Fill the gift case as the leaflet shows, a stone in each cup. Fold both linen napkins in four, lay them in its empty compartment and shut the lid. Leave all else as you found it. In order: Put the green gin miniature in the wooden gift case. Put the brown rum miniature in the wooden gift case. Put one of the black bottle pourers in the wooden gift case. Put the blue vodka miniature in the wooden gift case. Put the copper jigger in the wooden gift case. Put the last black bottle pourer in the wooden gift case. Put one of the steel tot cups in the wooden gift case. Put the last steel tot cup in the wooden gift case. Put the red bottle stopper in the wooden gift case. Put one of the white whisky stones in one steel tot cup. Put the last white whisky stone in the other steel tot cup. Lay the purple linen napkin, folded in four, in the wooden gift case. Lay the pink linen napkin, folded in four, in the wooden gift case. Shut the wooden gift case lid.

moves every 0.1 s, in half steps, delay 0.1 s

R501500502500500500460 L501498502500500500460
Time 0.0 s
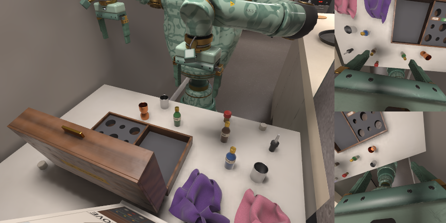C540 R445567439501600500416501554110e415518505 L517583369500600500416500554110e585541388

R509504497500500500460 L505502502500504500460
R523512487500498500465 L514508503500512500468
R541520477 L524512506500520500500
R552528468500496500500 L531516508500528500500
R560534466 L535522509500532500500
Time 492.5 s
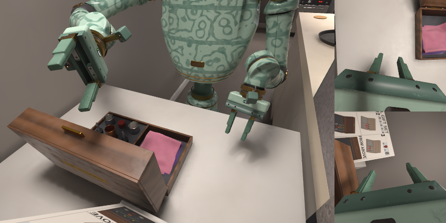C540 R451549318498518402495402482086e422543437 L548617353474590466422501563041e602601421

R465560526556500561500e511488483
R476538528555490559500e512484481
R486528533554482555500e512484481
R494522536552474549500e513484483
R498516537550468544500e512484485
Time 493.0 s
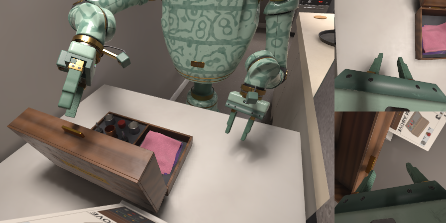C540 R442564325479558422544434439086e424540433 L548617353474590466422501563041e602601421

R503514537548466538500e512486485
R506510534543466531500e512490485
R507504531537466527500e509488488
R508502527531468521500e507488491
R506502523525472516500e507492491
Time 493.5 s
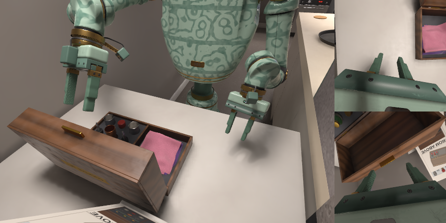C540 R443568335477580444579481441086e427537430 L548617353474590466422501563041e602601421

R507500519522478513500e506494494
R505500515516482509500e504494494
R503498509508490505500e503498497
R499498504503496503500e500496500
R501500502e500498500
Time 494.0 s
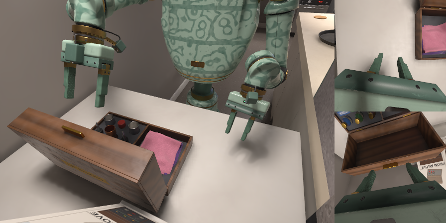C540 R445568339478586454590500457086e428535428 L548617353474590466422501563041e602601421

Re500500500
hold
R501500502500500500497
R497502492503500497500
R490510478509500495500
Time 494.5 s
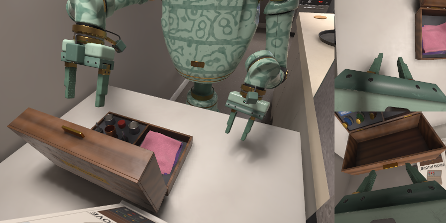C540 R445568339478587455590500457083e428535428 L548617353474590466422501563041e602601421

R486514467512500493500
R485514465513500495500
R486512467511500496500
R486512467511500494500
R489510476509500495500
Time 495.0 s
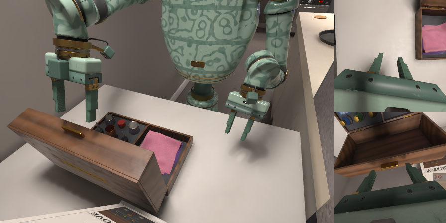C540 R441572331484593466590500457083e437533421 L548617353474590466422501563041e602601421

hold
hold
hold
hold
hold
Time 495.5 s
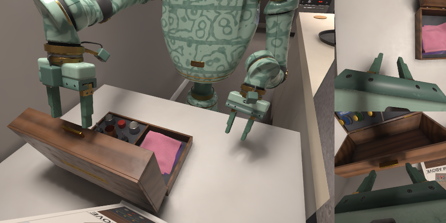C540 R440573329486594468590500457083e442532417 L547617353474590466422501563041e602601421

R491514493498500501492
R483524487
R488518491
hold
hold
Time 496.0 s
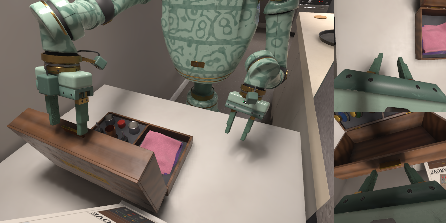C540 R438577327485594468590499457075e444533416 L548617353474590466422501563041e602601421

hold
hold
hold
R500502500
R501504502501502502500
R501506502
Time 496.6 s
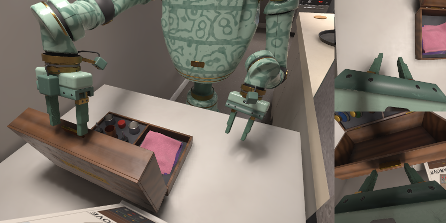C540 R438578327485593468590500457075e444533416 L548617353474590466422501563041e602601421

R501508502
R501510502
R499508503
R501506502
R501506502
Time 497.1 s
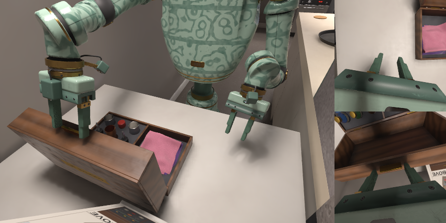C540 R438580327484593468590500457075e444534416 L548617353474590466422501563041e602601421

R501508502
R501508502
R500506500
hold
hold
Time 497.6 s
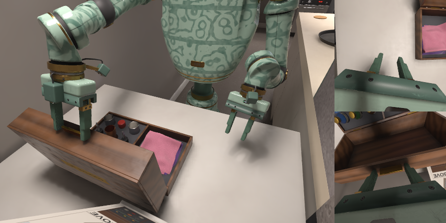C540 R438582327484593468590500457075e444535417 L548617353474590466422501563041e602601421

hold
R501498502500500500494
R501498502499498498500
hold
R501498502500500500494
hold
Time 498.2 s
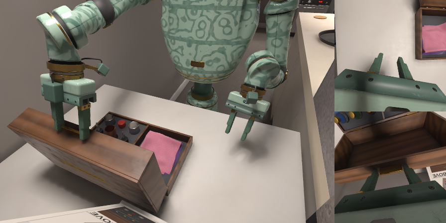C540 R438582327485593468590500457063e443535417 L548617353474590466422501563041e602601421

R500498500500500500494
hold
R498498501500500500494
hold
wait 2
R501496508498500501500
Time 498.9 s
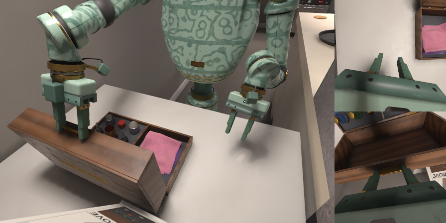C540 R438582327485594468590500457060e444535417 L548617353474590466422501563041e602601421

R504494516496500501500
R507492525496500501500
R512490534498500501500
R514492538498500501500
R513494536498500501500
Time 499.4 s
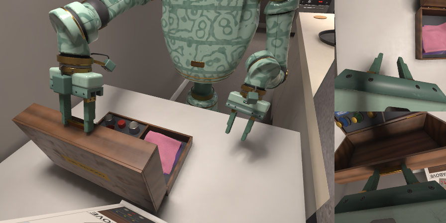C540 R440580332483592465590500457060e437537421 L548617353474590466422501563041e602601421

R513496536498500501500
R513496536498500501500
R513498536498500501500
R513500536
R514502538498500501500
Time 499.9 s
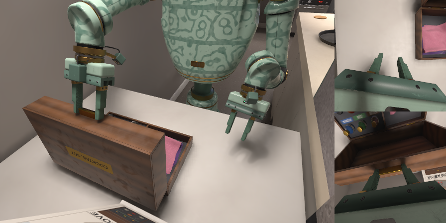C540 R444579341481590461590500457060e429540428 L548617353474590466422501563041e602601421

R513504536498500501500
R511504536498500501500
R510506535496500501500
R509506531496500501500
R508506527496500501500
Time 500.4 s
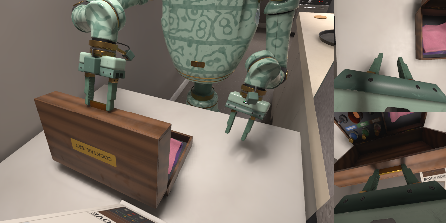C540 R449579350479588457590500457060e424541434 L548617353474590466422501563041e602601421

R505506519
R503506514500500500500
R499504509
R498504505
hold
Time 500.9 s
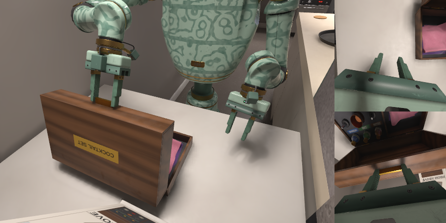C540 R450580353478587455590500457060e422542436 L548617353474590466422501563041e602601421

hold
hold
R499506509
R502510516499500498500
R506512523497500499500
R508514529496500501500
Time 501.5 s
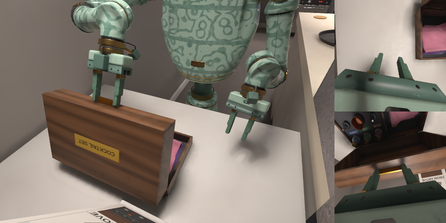C540 R451580355478586454590500457060e421543437 L548617353474590466422501563041e602601421

R509516531494500502500
R508516529494500502500
R508518529496500501500
R508518529496500501500
R508520529492500503500
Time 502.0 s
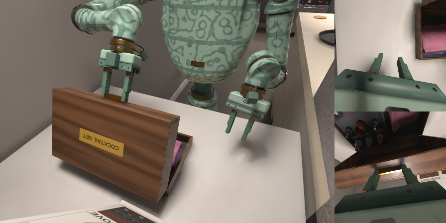C540 R455583363475582449590500457060e419545442 L548617353474590466422501563041e602601421

R508520527491500503500
R508520527491500503500
R506522528491500503500
R506522528491500503500
R507522525491500503500
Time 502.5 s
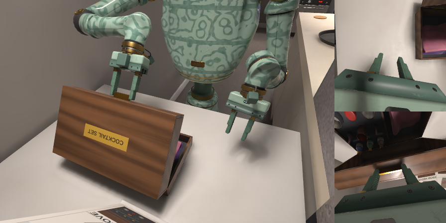C540 R459587370472576441590500457060e417550446 L548617353474590466422501563041e602601421

R506522523489500504500
R506524523489500504500
R506524523489500504500
R506526523491500503500
R506524521491500503500
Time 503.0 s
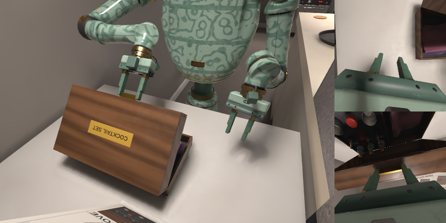C540 R462592377468567433590500457060e418556451 L548617353474590466422501563041e602601421

R506526521489500504500
R505526519488500502500
R505528519488500502500
R505528519489500504500
R504526518489502504500
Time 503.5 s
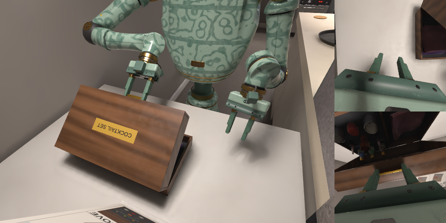C540 R464598383466558426591500458060e419563455 L548617353474590466422501563041e602601421

R504528518489502504500
R504528518489502504500
R501526515491500503500
R500522511492500503500
R499518509494502502500
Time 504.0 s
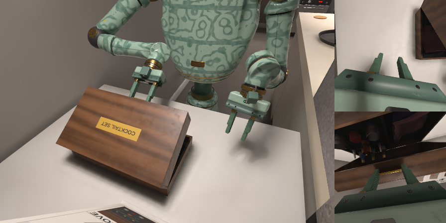C540 R466605387463549421591500458060e421568459 L548617353474590466422501563041e602601421

R499512504496502499500
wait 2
R496502499
hold
R497504499
R500508500497502499500
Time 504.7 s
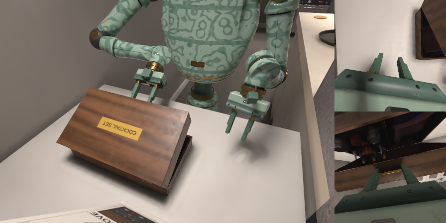C540 R467607389462547420591500458060e422570460 L548617353474590466422501563041e602601421

R503514501494502500500
R503522503492502501500
R504526505490502502500
R505528507490500502500e509512501
R505528507490500502500e510510498
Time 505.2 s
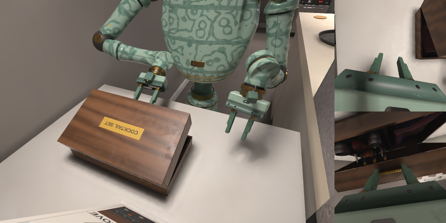C540 R468612391460540418590500457060e424574462 L548617353474590466422501563041e602601421

R504528505491500503500
R504528505491500503500
R504530505492500501500
R503530503492500501500
R503528503492500501500
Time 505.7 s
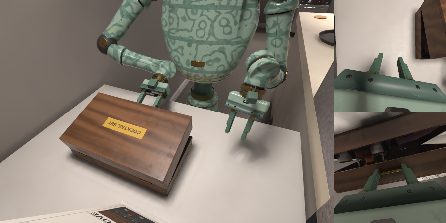C540 R469619393459532415590500457060e427577462 L548617353474590466422501563041e602601421

R503526503494500500500
R503526503494500502500
R503522501494500500500
R502516499496500499500
R502510499497500499500
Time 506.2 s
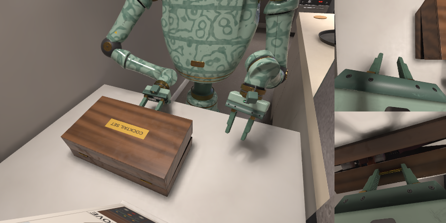C540 R470626395458526413590500457060e431581463 L548617353474590466422501563041e602601421

hold
hold
hold
R501500496
R501502496497500499500
R501504496
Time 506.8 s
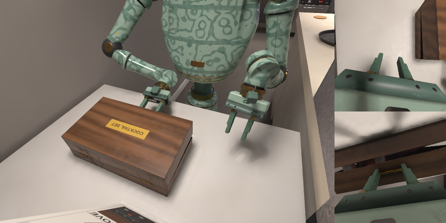C540 R470627395458525413590500457060e432582464 L548617353474590466422501563041e602601421

R501506496497498499500
R501506496
R501506497497498499500
R501506497
R501508497497498499500
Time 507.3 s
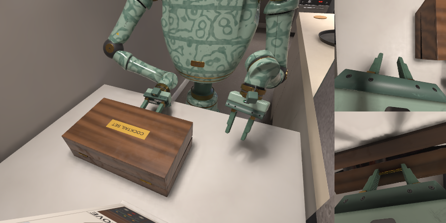C540 R470629395458523412590500457060e433583464 L548617353474590466422501563041e602601421

R501508497
R501506497497498499500
R501506497
R501508497497500499500
R501508496
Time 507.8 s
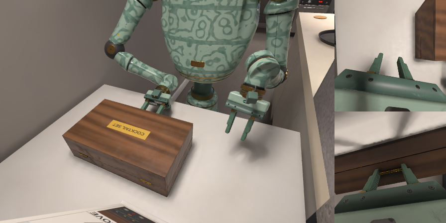C540 R471631395458521412590500457060e434584464 L548617353474590466422501563041e602601421

R500500500500500500500
R499500498
hold
hold
hold
